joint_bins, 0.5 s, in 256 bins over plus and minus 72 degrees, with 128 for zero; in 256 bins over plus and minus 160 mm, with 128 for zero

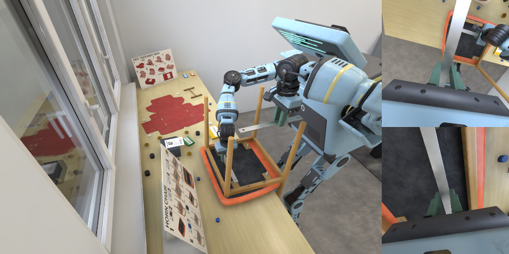R joints 103 12 -113 80 90 -66 -20, 498 -45 77, 0 -1 -100, 100 -3 0, 21. L joints 151 39 -103 108 126 -94 67, 388 165 465, 0 0 -100, 0 -100 0, 21. Torso joints 470. Base. Camera 837 680 945, -17 -77 -62, -96 26 -6

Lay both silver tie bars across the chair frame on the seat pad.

126 127 128 126 127 129 127 0 128 128 128 128 128 128 128 0 128 128 128 128
